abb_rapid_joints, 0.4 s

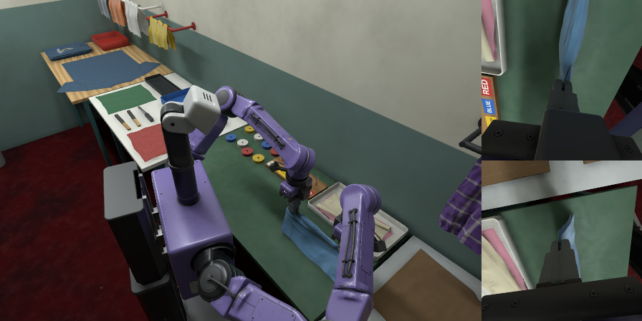R joints 121 62 82 113 -23 -128 -9, 432 -251 129, 0 0 -100, -96 -28 0, 3. L joints 137 9 71 98 -16 -93 30, 375 -52 128, 0 0 -100, -96 -28 0, 2. Torso joints 541. Base. Camera -2 -633 887, 25 73 -63, 94 -35 -3
T_ROB_R: MoveAbsJ [120.7,62.4,82.2,112.9,-23.4,-128.2,-8.5], vmax, fine, tool0;
T_ROB_R: g_MoveTo 2.6;
T_ROB_L: MoveAbsJ [137.5,9.4,71.4,98.2,-16.1,-93.1,29.7], vmax, fine, tool0;
T_ROB_L: g_MoveTo 2.2;
Set_torso [541.4];
Set_base [0.0,0.0,0.0];

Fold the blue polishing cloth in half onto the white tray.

T_ROB_R: MoveAbsJ [126.1,56.8,80.9,104.7,-16.1,-133.4,-7.2], vmax, fine, tool0;
T_ROB_R: g_MoveTo 4.7;
T_ROB_L: MoveAbsJ [140.0,9.2,71.8,91.4,-9.4,-101.1,28.5], vmax, fine, tool0;
T_ROB_L: g_MoveTo 2.3;
Set_base [0.1,0.0,0.0];
